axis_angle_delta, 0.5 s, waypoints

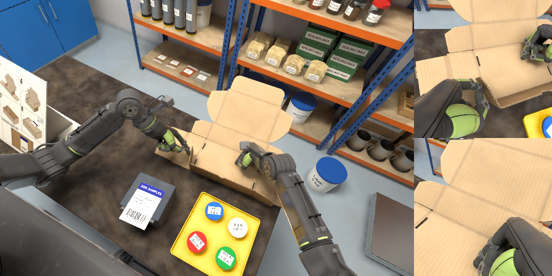R 535 -144 11, -15 42 -90, 98 16 -9, 0, tips 21 44 80, 19 40 121, 6 44 74, -10 40 66, -22 39 60. L 406 27 78, -46 -63 -63, -82 2 58, 0, tips 32 -78 94, 28 -110 121, 5 -40 64, -10 -37 59, -22 -37 54. Base. Camera 100 -181 702, 55 21 -81, 45 -89 7

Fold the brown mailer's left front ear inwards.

right position: -0.3 -0.1 -0.6; rotation: -0.54 0.82 0.18 0.5; thumb: 0.0 0.0 0.0; index: -0.1 0.3 0.1; middle: 0.0 0.0 0.0; ring: 0.0 0.0 0.0; little: 0.0 0.0 0.1
left position: -1.1 -5.9 -0.4; rotation: -0.29 -0.83 0.47 0.2; thumb: 0.1 0.0 0.1; index: 0.1 -0.1 0.0; middle: 0.0 0.0 0.0; ring: 0.0 0.0 0.0; little: 0.0 0.0 0.0
base: 0.0 0.0 0.0
